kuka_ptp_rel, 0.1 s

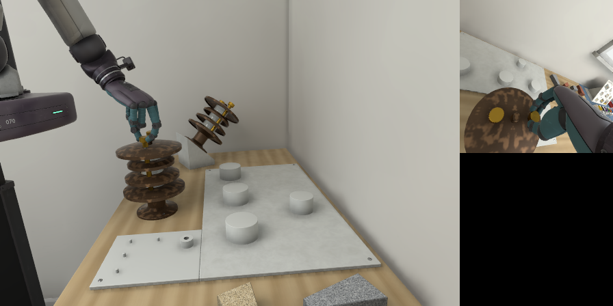R joints 23 39 63 143 67 -56 -46, 358 134 1037, 1 1 -100, 100 -9 1, 17, tips 15 29 124, 24 59 125, 6 63 124, -10 43 56, -22 42 51. Torso joints 833. Base. Camera 771 -494 1197, -29 91 -28, 96 29 -5

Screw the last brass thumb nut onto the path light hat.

PTP_REL {A1 -3.46, A2 1.84, A3 -0.76, A4 -3.56, A5 7.08, A6 -5.01, A7 6.03}
GRIP(2.1)
